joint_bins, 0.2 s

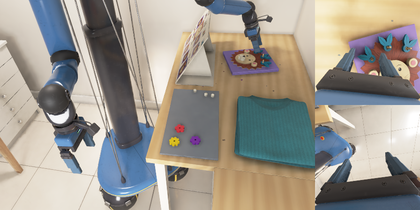R joints 16 -1 110 4 -104 115, 430 -301 177, 9 4 -100, 76 -64 5, 94. L joints 92 30 41 23 -58 115, 139 770 53, 33 24 -91, 60 -80 0, 67. Torso joints 790. Base. Camera 977 -297 794, -67 33 -67, 50 86 -8

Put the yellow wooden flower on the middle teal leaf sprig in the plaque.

128 128 128 128 128 128 255 117 122 157 113 98 136 181 128 128 128 128
